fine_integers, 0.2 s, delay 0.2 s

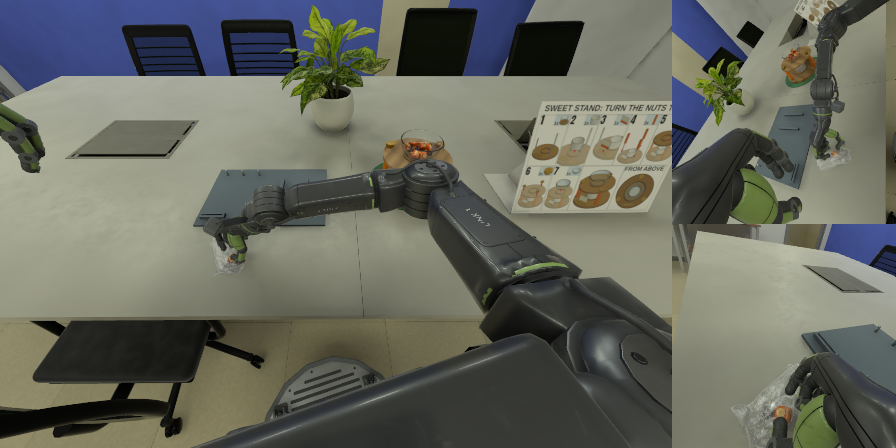R 450 158 26, -24 34 -91, 82 57 0, 15, tips 17 25 106, 17 68 107, 6 43 74, -10 40 66, -22 39 60. L 425 314 339, 0 0 -100, -48 88 0, 29, tips 15 -25 125, 24 -68 125, 7 -69 125, -10 -40 66, -21 -39 59. Base. Head -16 50. Camera 96 -18 506, 61 -17 -77, -27 -96 0
45043,15754,2555,-12804,-24293,-2742,1537,1709,2541,10637,1731,6824,10735,604,4332,7395,-967,4035,6617,-2154,3916,5992,42460,31357,33898,-7781,30419,31,2853,1477,-2498,12473,2370,-6841,12527,660,-6861,12477,-966,-4013,6570,-2107,-3871,5921,0,0,0,-2721,8791

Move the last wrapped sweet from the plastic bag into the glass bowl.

45040,15758,1669,-11940,-24675,-2502,1491,1738,2559,10642,1700,6767,10775,634,4337,7358,-973,3970,6618,-2105,3920,6032,42471,31361,33894,-7784,30431,55,2902,1466,-2507,12473,2367,-6838,12528,658,-6865,12473,-972,-4010,6500,-2055,-3903,5845,-2,0,2,-2715,8791
